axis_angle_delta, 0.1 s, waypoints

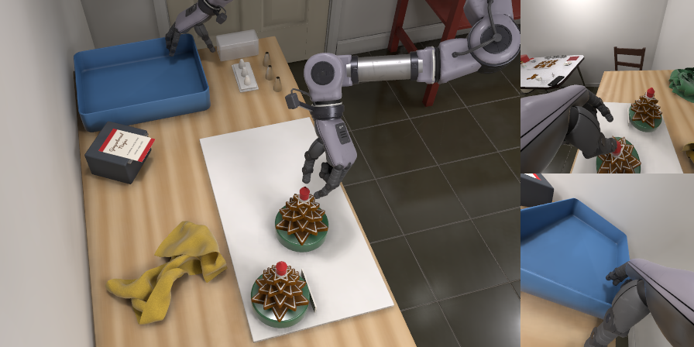R 621 41 52, 0 0 -100, 100 0 0, 96, tips 15 -12 123, 26 105 124, 5 106 125, -16 106 122, -40 102 103. L 350 656 191, 40 22 -89, 61 -79 8, 15, tips 11 -26 125, 22 -67 125, 5 -43 74, -11 -40 66, -27 -38 59. Base. Camera 486 1317 1062, -3 -62 -78, -100 5 -1

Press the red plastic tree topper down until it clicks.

right position: 0.0 0.0 0.1; ring: 0.0 0.0 0.0
left position: -0.4 -2.1 2.4; rotation: 0.34 0.92 -0.20 0.2; gripper: 2.5; thumb: 0.4 0.9 0.0; index: 0.1 -0.8 0.0; middle: 0.0 0.0 -0.1; ring: 0.0 0.0 0.0; little: 0.0 0.0 0.0
base: 0.0 -0.1 0.0
